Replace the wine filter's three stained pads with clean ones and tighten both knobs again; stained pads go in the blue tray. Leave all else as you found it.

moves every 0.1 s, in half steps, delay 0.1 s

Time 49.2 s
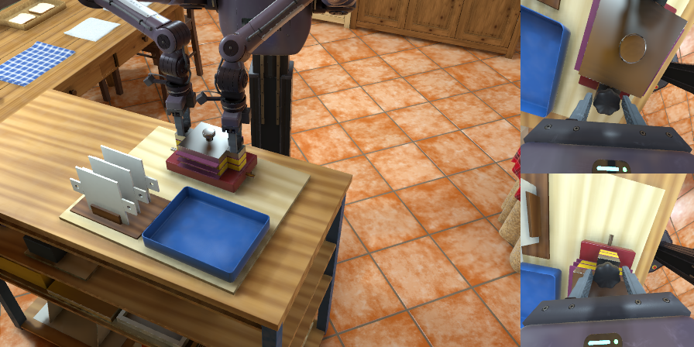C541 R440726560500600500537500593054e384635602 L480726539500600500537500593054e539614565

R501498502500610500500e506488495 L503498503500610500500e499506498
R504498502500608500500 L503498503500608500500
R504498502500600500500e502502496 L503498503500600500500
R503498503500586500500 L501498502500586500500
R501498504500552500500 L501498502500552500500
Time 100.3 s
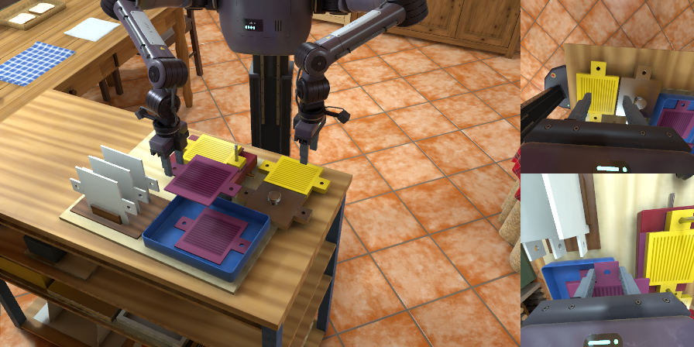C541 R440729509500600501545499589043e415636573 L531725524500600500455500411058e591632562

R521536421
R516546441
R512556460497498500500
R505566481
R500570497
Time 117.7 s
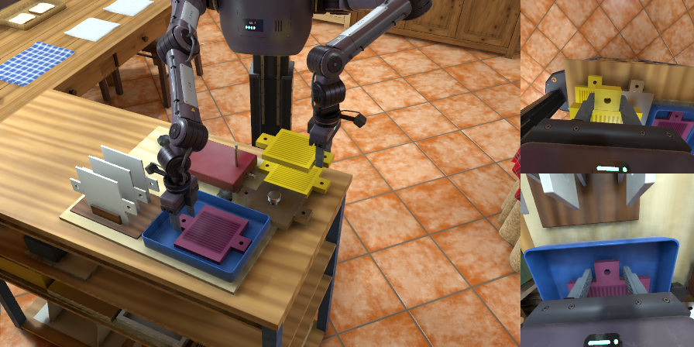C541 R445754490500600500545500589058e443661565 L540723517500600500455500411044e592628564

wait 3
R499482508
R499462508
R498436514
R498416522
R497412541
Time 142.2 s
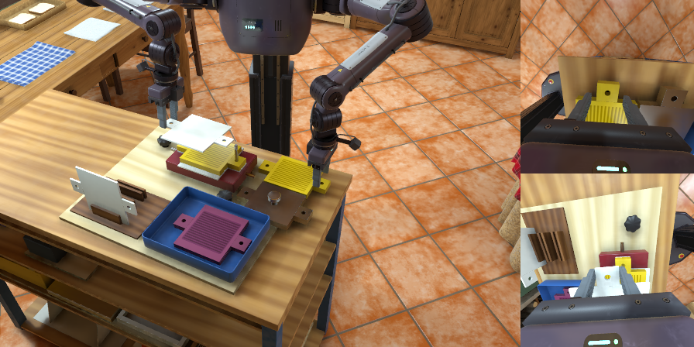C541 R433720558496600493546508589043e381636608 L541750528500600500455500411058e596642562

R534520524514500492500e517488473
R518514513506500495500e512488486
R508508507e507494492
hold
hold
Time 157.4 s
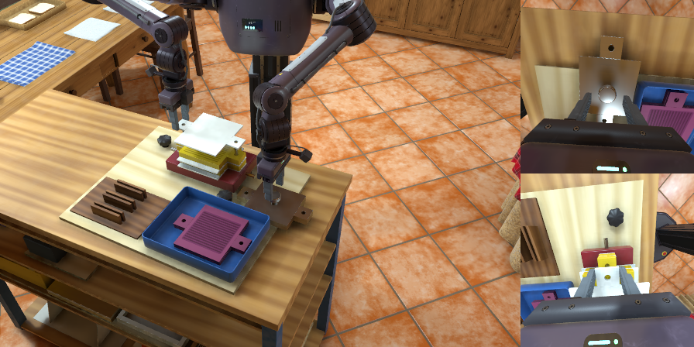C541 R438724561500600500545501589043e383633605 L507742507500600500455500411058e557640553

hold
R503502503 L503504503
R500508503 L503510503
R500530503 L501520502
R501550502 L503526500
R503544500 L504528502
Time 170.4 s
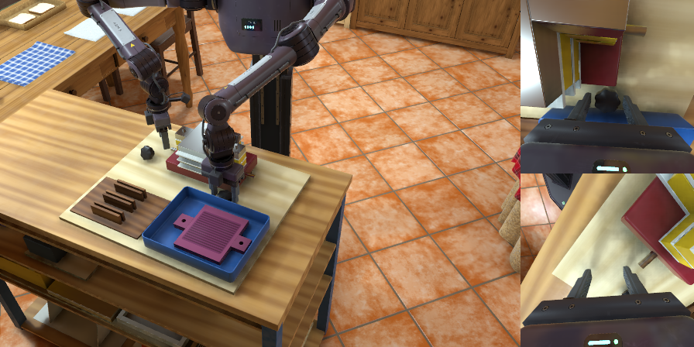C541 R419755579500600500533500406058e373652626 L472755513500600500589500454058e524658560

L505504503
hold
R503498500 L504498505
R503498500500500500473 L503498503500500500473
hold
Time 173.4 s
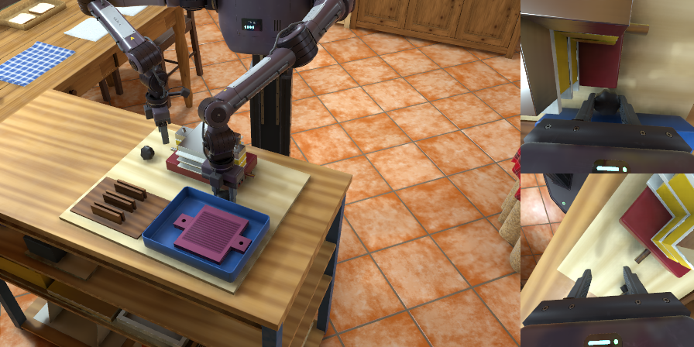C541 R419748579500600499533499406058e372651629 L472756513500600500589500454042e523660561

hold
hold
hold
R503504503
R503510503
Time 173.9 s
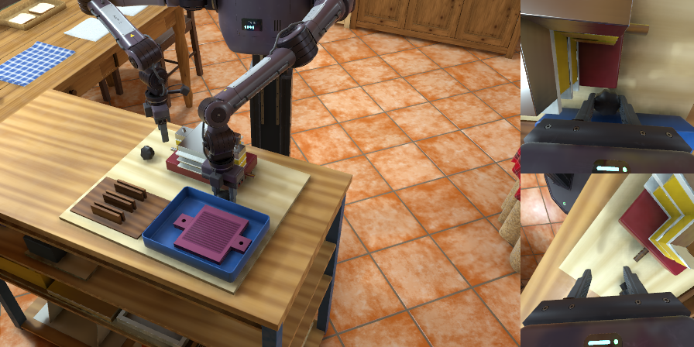C541 R419747579500600500533500406058e372651629 L472756513500600500589500454042e523660561

R501518502
R501524502
R501528502
R503526503
R501518502500500500500
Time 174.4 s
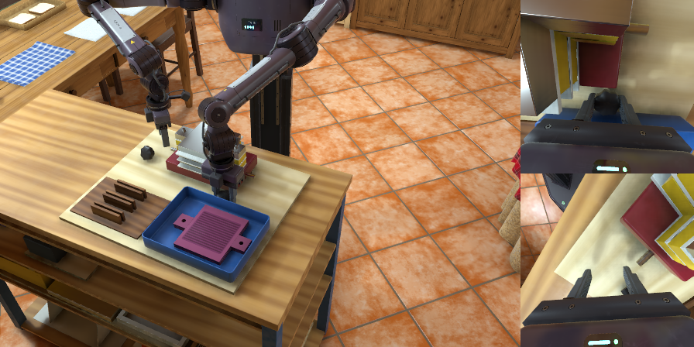C541 R419754579500600500533500406058e373652626 L472756513500600500589500454042e523660561

R503510503
R504504502
R501500502
hold
R501498502500500500473
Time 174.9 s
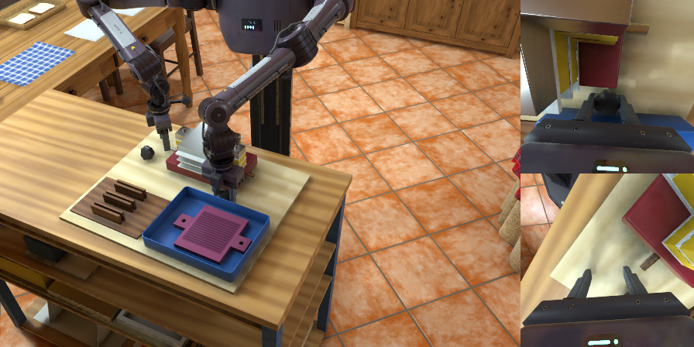C541 R419756579500600500533500406058e373653626 L472756513500600500589500454042e523660561

hold
hold
hold
hold
hold
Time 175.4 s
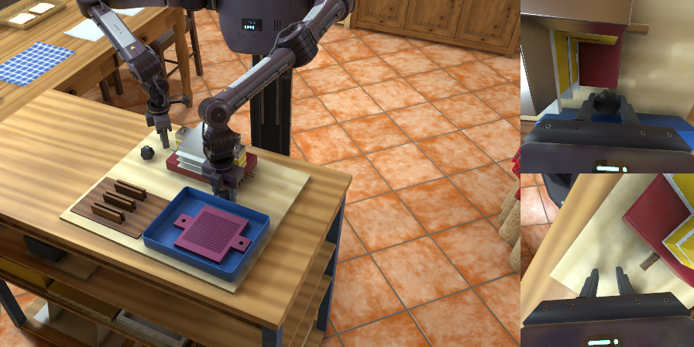C541 R419756579500600500533500406031e373653626 L472756513500600500589500454042e523660561

hold
hold
R503498503500500500527
hold
hold
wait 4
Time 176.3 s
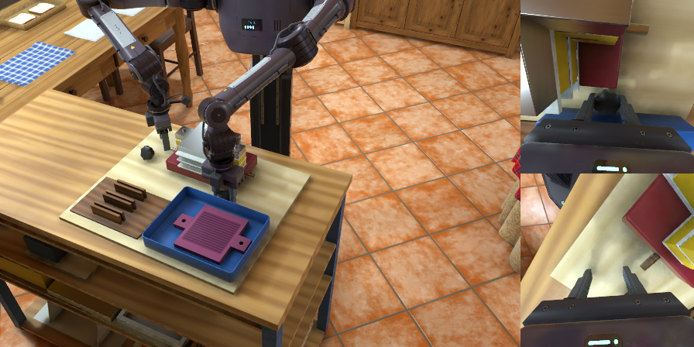C541 R419756579500600500533500406058e373653626 L472756513500600500589500454042e523660561

hold
R501496502
R501492502
R503486500
R503478500
R501470502
R503468503
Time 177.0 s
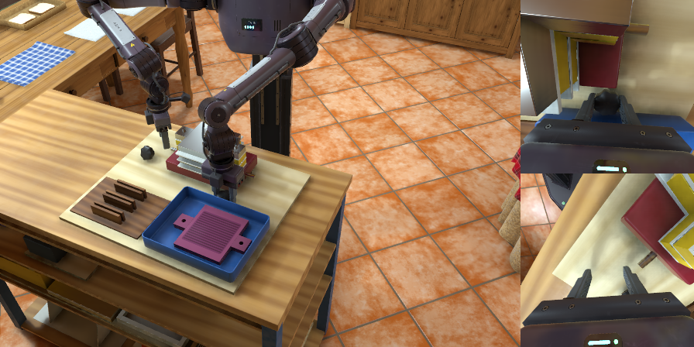C541 R419752579500600500533500406058e373652628 L472756513500600500589500454042e523660561

R504472502
R503478500
R501488502
hold
hold
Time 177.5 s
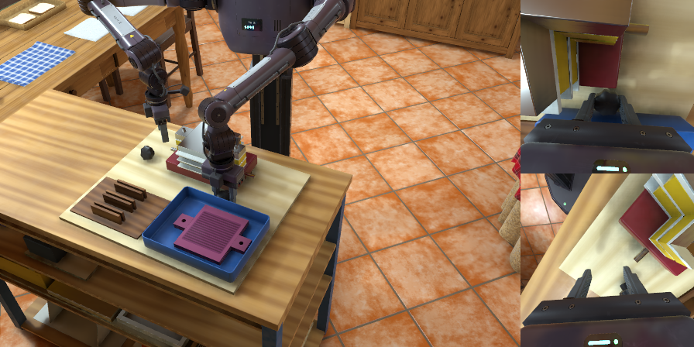C541 R419747579500600500533500406058e372652629 L472756513500600500589500454042e523660561

R501502502
R503510503
R503520503
R501526502
R501526502
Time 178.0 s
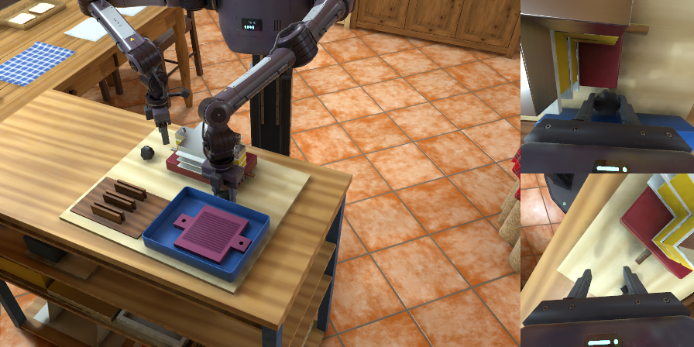C541 R419751579500600500533500406058e373652628 L472756513500600500589500454042e523660561

R503524503
R501518502
R501512502
hold
hold
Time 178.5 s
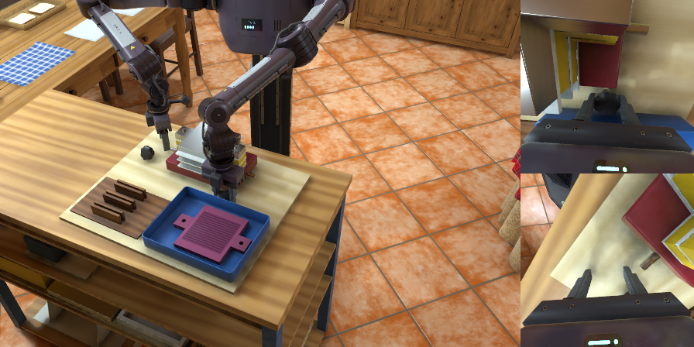C541 R419756579500600500533500406058e373653626 L472756513500600500589500454042e523660561

R503498503500500500473
hold
hold
hold
hold
hold
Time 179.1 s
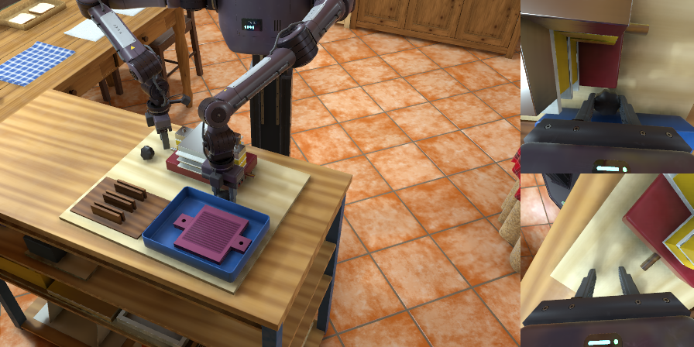C541 R419756579500600500533500406031e373653626 L472756513500600500589500454042e523660561

hold
hold
R503498500500500500527
hold
R501498502
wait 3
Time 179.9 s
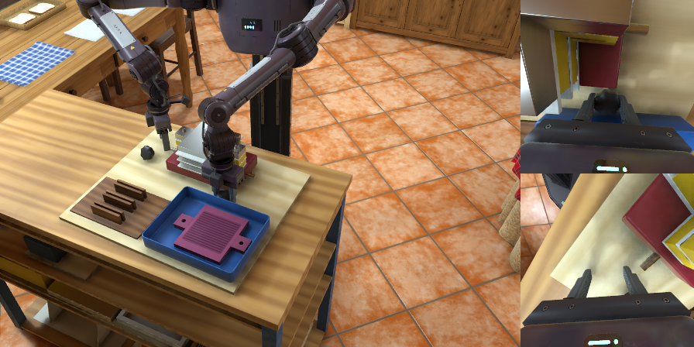C541 R419756579500600500533500406058e373653626 L472756513500600500589500454042e523660561

R501496502
R501492502
R504486502
R504478502
R501470502
R501466502
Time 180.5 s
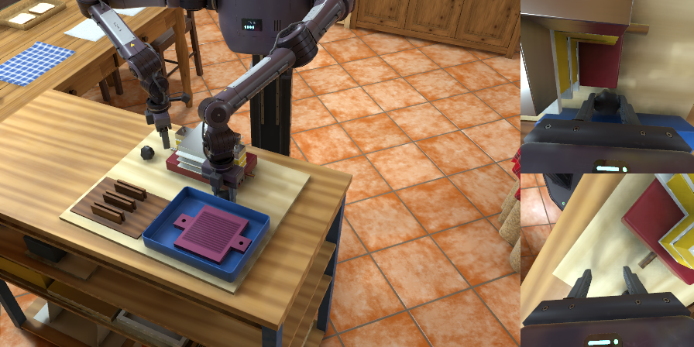C541 R419752579500600500533500406058e373653628 L472756513500600500589500454042e523660561

R501470502
R504480502
R504490502
R501494502
hold
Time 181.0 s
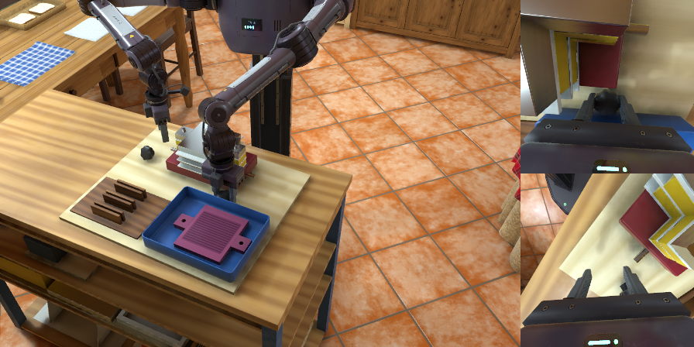C541 R419747579500600500533500406058e372652629 L472756513500600500589500454042e523660561

hold
hold
R503504503
R503512503
R501520502
R503524500
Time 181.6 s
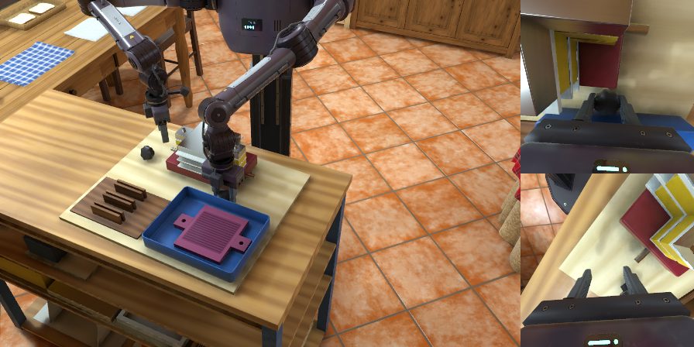C541 R419749579500600500533500406058e372652628 L472756513500600500589500454042e523660561

R503526503
R501526502498500501500
R501520502
R504510502
R503504503
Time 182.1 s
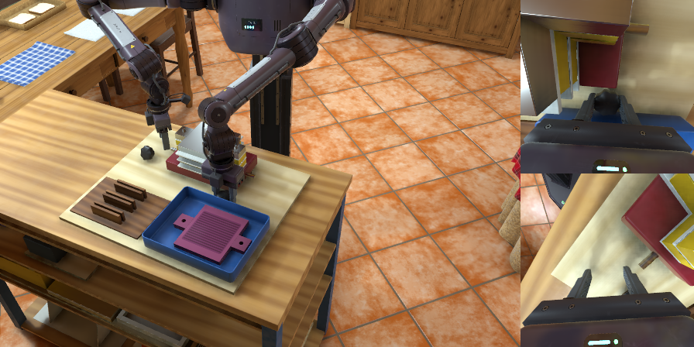C541 R419756579500600500533500406058e373654626 L472756513500600500589500454042e523660561

R501500502
hold
R501498502500500500473
hold
hold
hold
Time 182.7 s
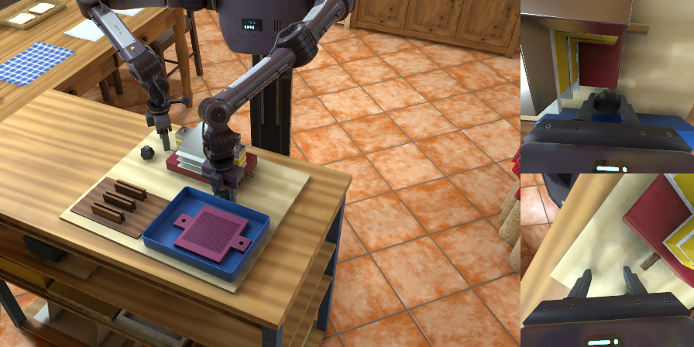C541 R419756579500600500533500406050e373654626 L472756513500600500589500454042e523660561

hold
hold
hold
hold
R503484500500500500527
R500468500
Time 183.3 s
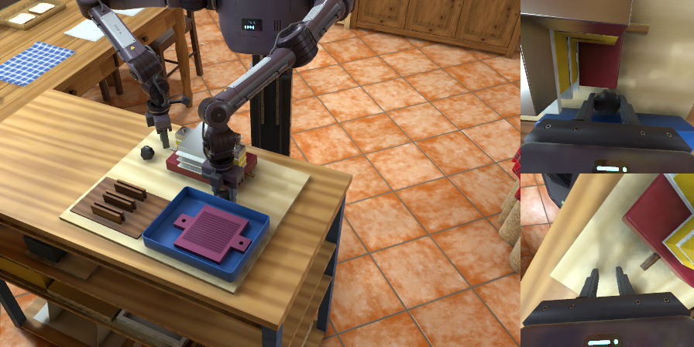C541 R419756579500600500533500406031e373654626 L472756513500600500589500454042e523660561

R497454497502508499500
R494446492503518497500
R491454489506536498500
R492470486509554495500e503486488 Le494504505
R489486483515572493500
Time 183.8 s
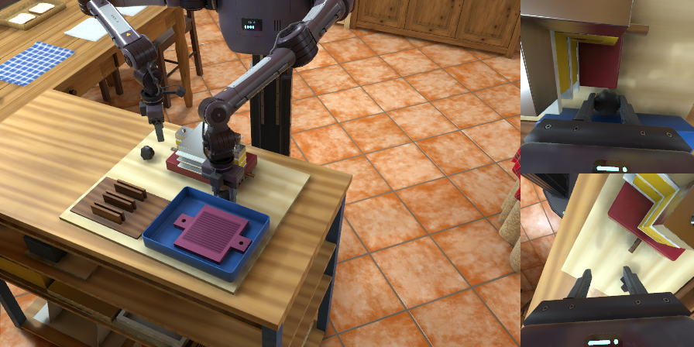C541 R416744576503600504507504400058e372651628 L472756513500600500589500454042e523660561

R487496480519582495500
R487500480522586498500
R488500482523588500500
R488498482525588503500
R486498483527588504500
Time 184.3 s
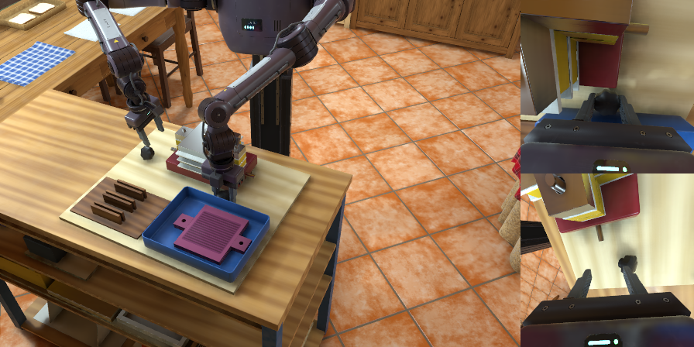C541 R412744570515597518432523430058e374650621 L472756513500600500589500454042e523660561

R487498480529586507500e513494456
R487500480532584511500e516488449
R487498480533584512500e517486451
R488498482534584514500e523488448
R488498482537582517500e526488443
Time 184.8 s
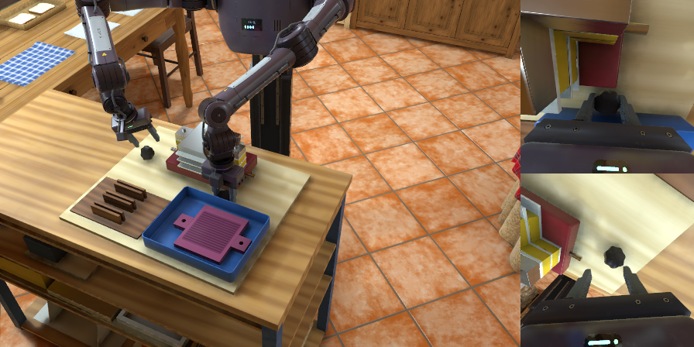C541 R408744564526591531404525510058e378648609 L472756513500600500589500454042e523659561

R486498483538578518500e532496441
R487502484535566518500e531496442
R490506488528552516500e531500449
R497510493516532510500e521500465
R500510500507514505500e513510482
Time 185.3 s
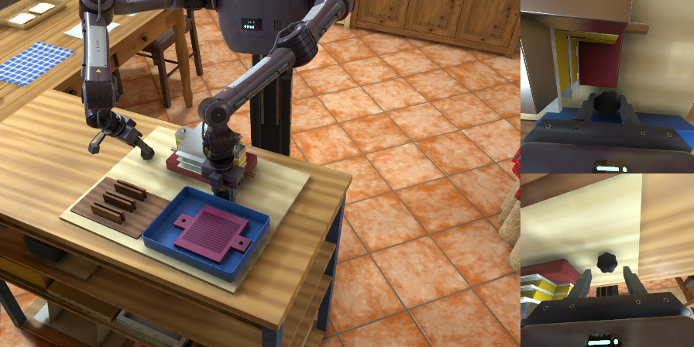C541 R405745560534585539423501564058e385647598 L472756513500600500589500454042e523659561

hold
R503500503500500500500
hold
hold
R505502506
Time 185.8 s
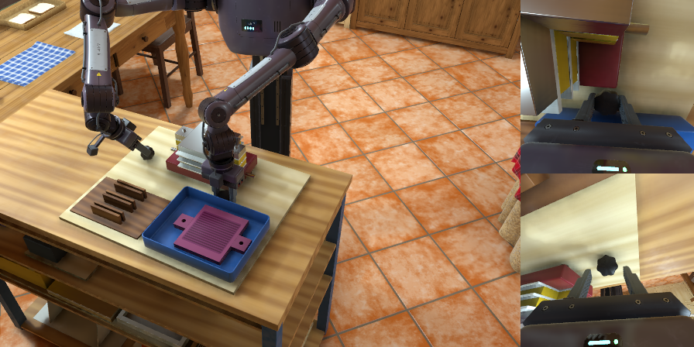C541 R404746560534585540424500565058e385647597 L472756513500600500589500454042e524660561

R508508509
R509518511
R513524513
R514526514
R511524514
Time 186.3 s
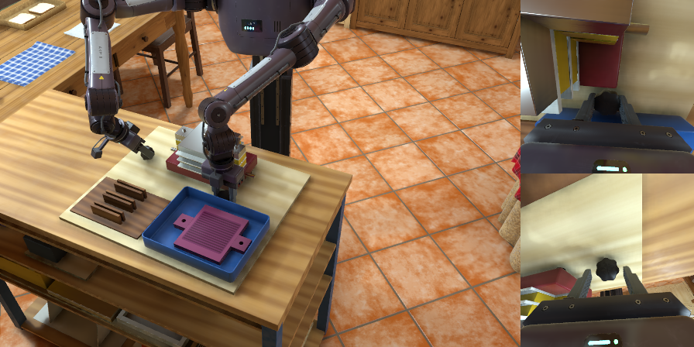C541 R407752562534585540424500565058e384650598 L472756513500600500589500454042e524660561

R509516511
R508510509
R505504506
hold
hold
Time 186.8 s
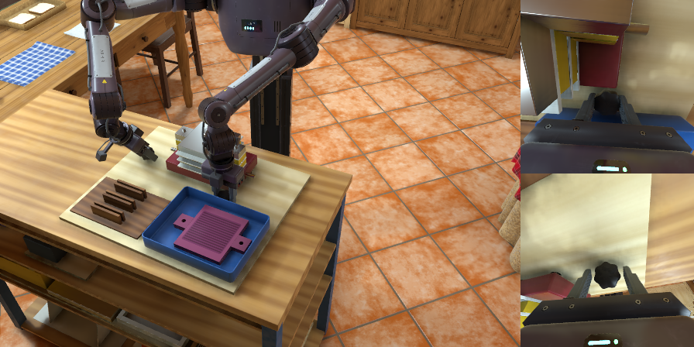C541 R408755564534585540424500565058e384651598 L472756513500600500589500454042e524660561

R501498502500498500473
hold
R503498503500500500500
hold
hold
hold
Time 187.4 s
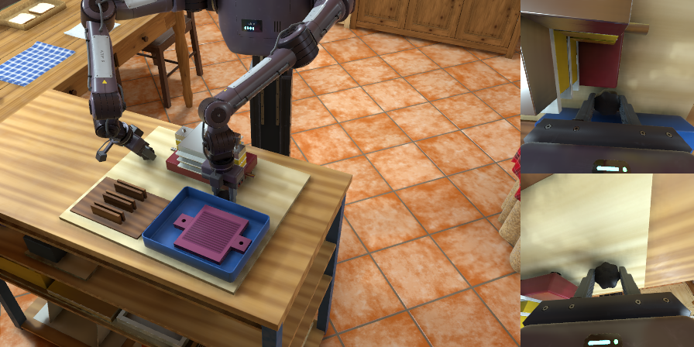C541 R408755564534585540424500565042e384651598 L472756513500600500589500454042e524660561

hold
hold
R503492503499496498500
R504486505496490495500
R505482506490478490500
R503484507484466487500
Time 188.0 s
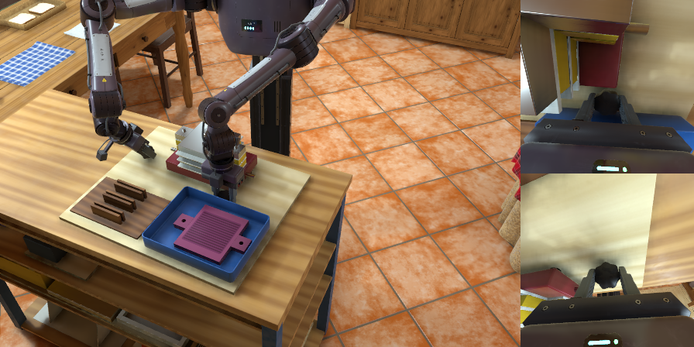C541 R408752564534585540418506557042e383650599 L472756513500600500589500454042e524660561

R503488510479458483500
R503492510475452482500
R503496510471448483500
R505498509469450484500
R505498509466452486500
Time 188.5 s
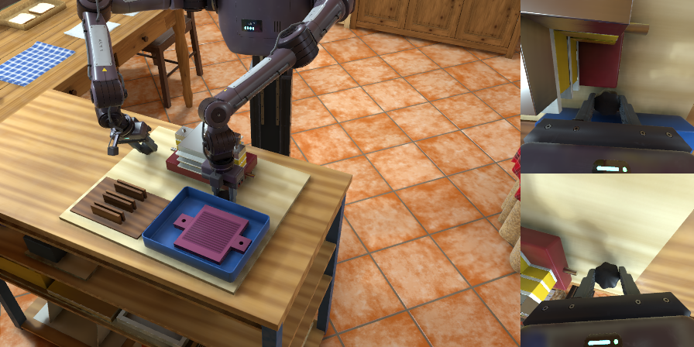C541 R408751566531589533405529512042e379647607 L472756513500600500589500454042e524660561

R503498507464452488500e478508546
R504496505461452490500e478520556
R503498507460454491500
R505496506457458494500
R505494503453460496500
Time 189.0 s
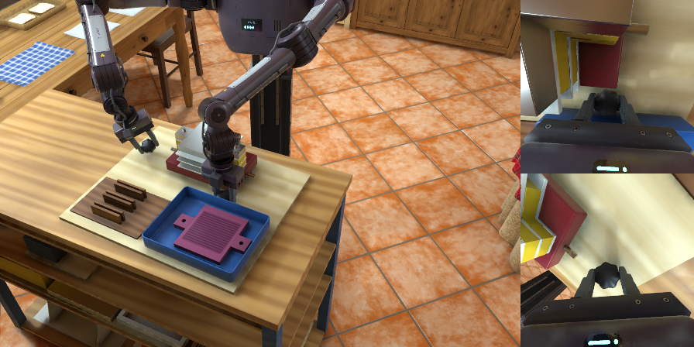C541 R409751568529595511414531458042e373651625 L472756513500600500589500454042e524660561

R505496503452460498500
R504496502452462498500
R504496502456468499500
R504500502460474501500
R504510502472482500500
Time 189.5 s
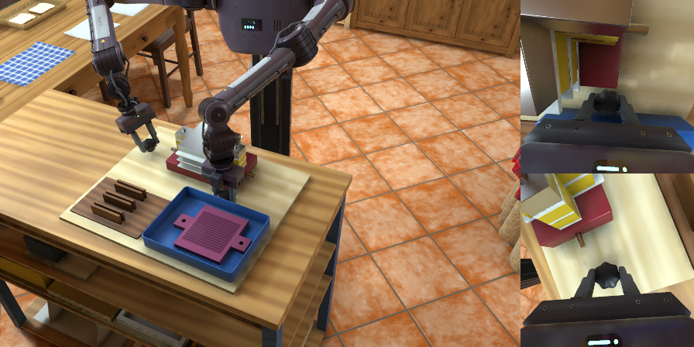C541 R410751568531593479434505425042e372656649 L472756513500600500589500454042e523660561

R504518502484492500500
R504516502
R503510503498498501516
R501504502
R501500502500500500500
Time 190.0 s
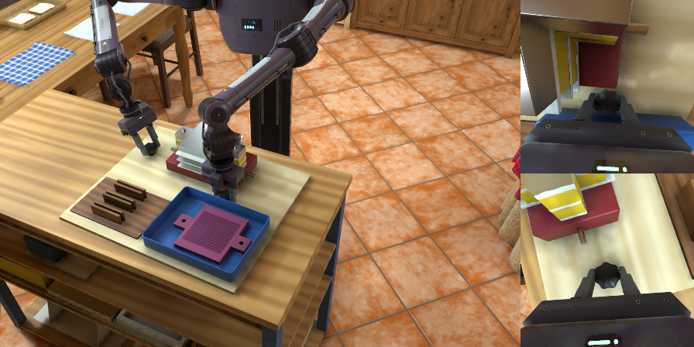C541 R410754568532591474438500422043e373656651 L472756513500600500589500454042e523660561

hold
hold
hold
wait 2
R501498502503500503500
R501500502506500508500
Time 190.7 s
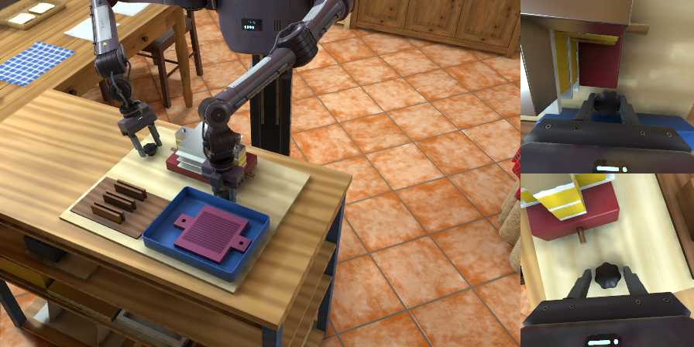C541 R410755568532592475438500422058e372656650 L472756513500600500589500454042e523660561

R501500502513500516500
R501502504518500522500
R501502504520500525500
R501502504520500525500
R500502503517500525500e504494425
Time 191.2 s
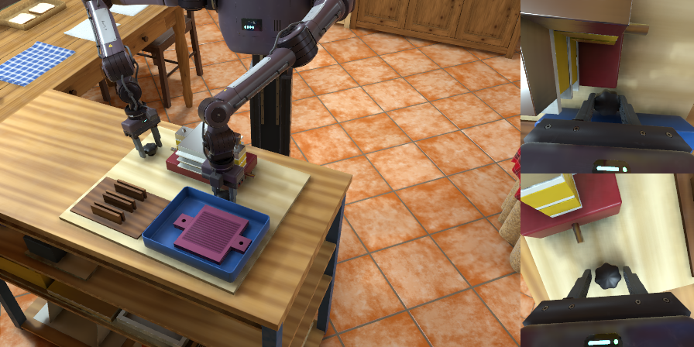C541 R409756568513599490438500422058e372653635 L472756513500600500589500454042e523660561

R500500503516500523500
R500498503513500516500
R501498502508500509500
R501500504
hold
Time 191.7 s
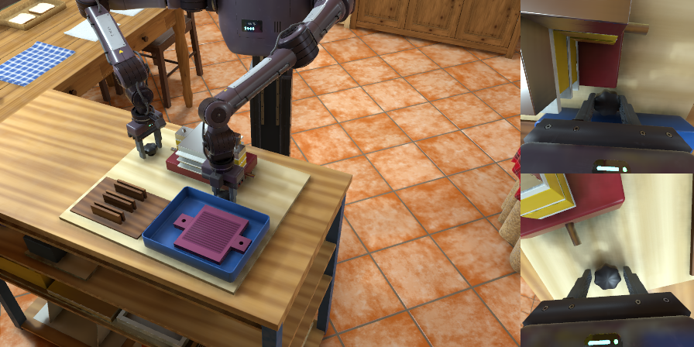C541 R409756568500600500438500422058e373652624 L472756513500600500589500454042e524660561

hold
R501498502500500500473
hold
hold
hold
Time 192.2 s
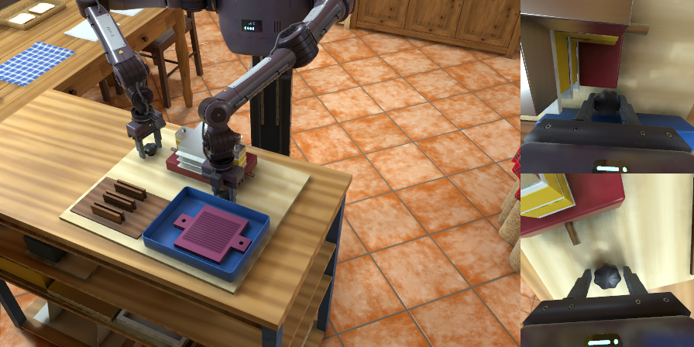C541 R409756568500600500438500422048e373652624 L472756513500600500589500454042e524660561

hold
hold
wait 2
R504486502 L504482505
R507470502 L504464505
R508444501 L505438503
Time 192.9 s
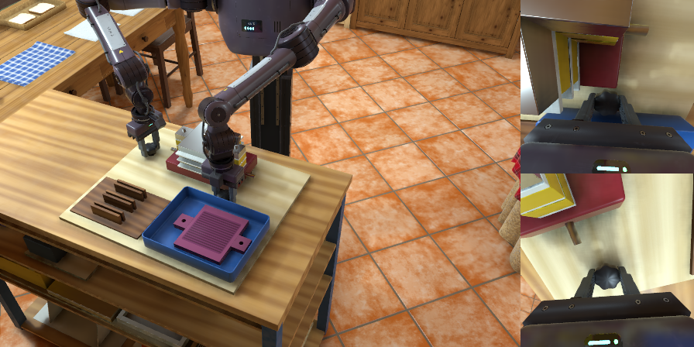C541 R409754568500600500438500422042e373652625 L471754513500600500589500454042e525657560

R513422500 L505418503
R514410499 L507404505
R514410499 L507402505e504438502
R513420497501498502500 L506416508500502500500e498438507
R513432497501494502500e504470489 L506434511500504500500e502452506
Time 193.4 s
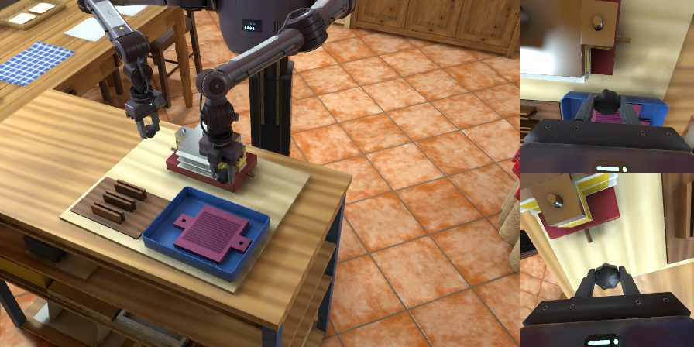C541 R412732568500600499438500422042e373647627 L472730513500600500589500454042e530641559

R516440497502488499500e507460487 L508444519500506500500e509458505
R529446495500470500500e511454478 L514452537500514500500e527452502
R542458492500448500500e514456466 L521468558500524500500e542458497
R557474488500426500500e518462452 L526484574501532502500e549470494
R566488486500410500500e525464444 L528494580503534500500
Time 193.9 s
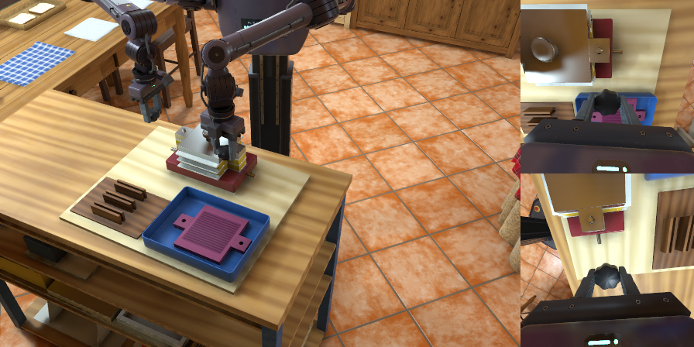C541 R418719566500600500458500409042e375638623 L474719521500600499583500444042e537631558

R569498483500404500500 L524502575502532499500
R566500483500404500500 L519504562500526500500
R558502487502414499500 L514502543500518500500
R548502490502430499500 L508500527500512500500
R535502492499452498500 L506500513
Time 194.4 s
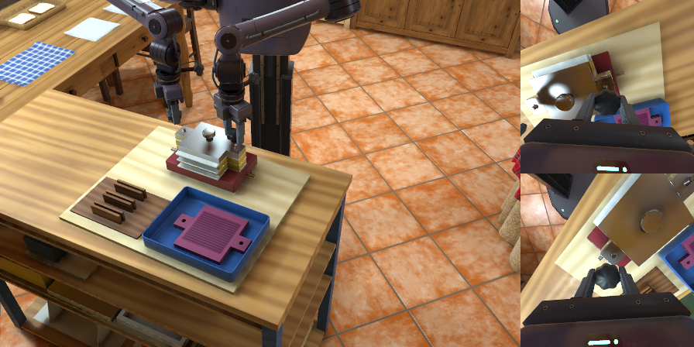C541 R436719561500600501548501412042e384630606 L480719539500600500564500423042e549626557

R520500497499472498500e515488483
Re508494491
R504498502
hold
hold
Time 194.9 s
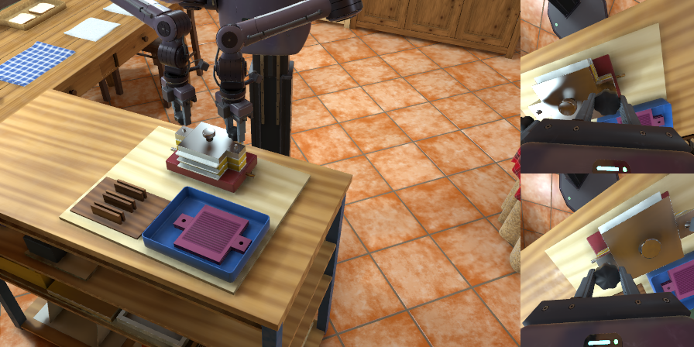C541 R440719560500600500563500423042e385628604 L480719539500600500563500423042e549626557

hold
hold
L501498502
hold
L501500502
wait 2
R503502503 L504502502
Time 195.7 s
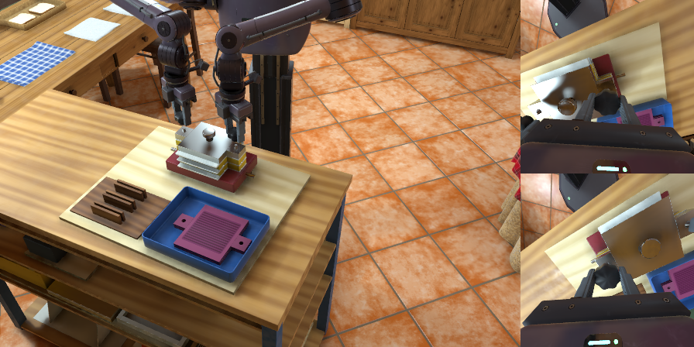C541 R440719560500600500563500422042e385628604 L480719539500600500563500423042e549626557

R503508503 L504508502
R501516502 L503514503
R503520500 L501518502
R503518500 L501518502
R503516503 L501516502
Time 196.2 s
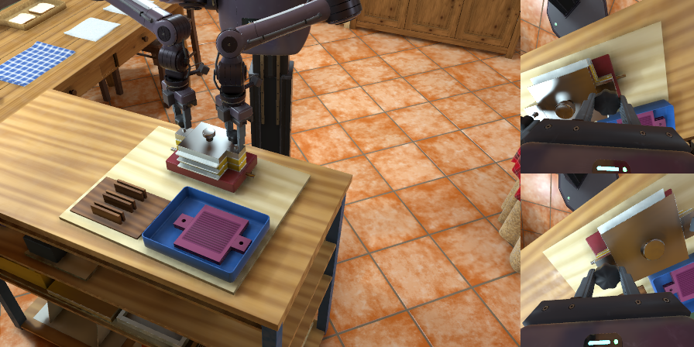C541 R440723560500600500563500422042e385630603 L480723539500600500563500423042e548629556

R503510503 L504512502
R501506502 L504506502
L504502502
hold
hold
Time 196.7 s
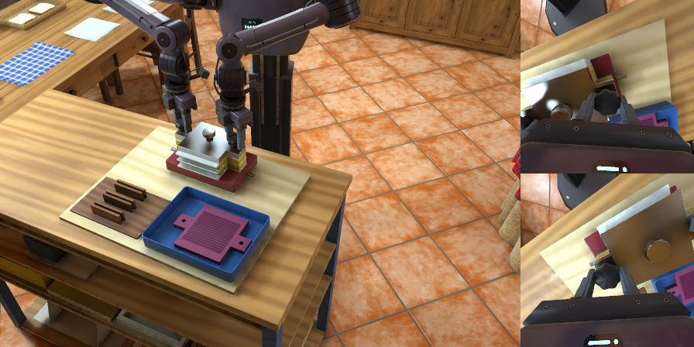C541 R440726560500600500563500422042e385631602 L480726539500600500563500423042e548630556

hold
hold
R505498503
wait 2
R505498503498544501500 L504498502500546500500e489486506
R505500503498590501500 L504498502500592500500
R505500503500608500500e501508494 L504498502500608500500e484470515
R505500503500610500500 L504498502500608500500
